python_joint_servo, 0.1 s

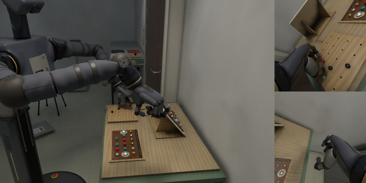R joints 92 37 -83 75 -114 70 -140, 701 -220 254, 0 0 -100, 100 0 0, 28, tips 16 17 107, 16 77 108, 6 43 74, -10 40 66, -21 39 59. L joints 62 68 -88 122 35 -54 62, 476 253 42, 0 0 -100, -99 16 0, 10, tips 17 -29 106, 18 -65 108, 6 -43 74, -10 -40 66, -21 -39 59. Torso joints 737. Base. Camera 782 -857 625, -19 90 -39, 98 21 1
right.servo_j([1.611, 0.651, -1.440, 1.317, -1.983, 1.226, -2.439])
right.gripper.move(0.028)
right.move_thumb(0.016, 0.017, 0.107)
right.move_index(0.016, 0.077, 0.108)
right.move_middle(0.006, 0.043, 0.074)
right.move_ring(-0.010, 0.040, 0.066)
right.move_little(-0.021, 0.039, 0.059)
left.servo_j([1.086, 1.188, -1.538, 2.131, 0.607, -0.938, 1.089])
left.gripper.move(0.010)
left.move_thumb(0.017, -0.029, 0.106)
left.move_index(0.018, -0.065, 0.108)
left.move_middle(0.006, -0.043, 0.074)
left.move_ring(-0.010, -0.040, 0.066)
left.move_little(-0.021, -0.039, 0.059)
torso.move(0.737)
base.move(0.000, 0.000, 0.000)

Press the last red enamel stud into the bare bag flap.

right.move_thumb(0.016, 0.017, 0.106)
right.move_little(-0.021, 0.039, 0.058)
left.servo_j([1.078, 1.185, -1.540, 2.122, 0.597, -0.931, 1.093])
left.move_thumb(0.016, -0.029, 0.106)
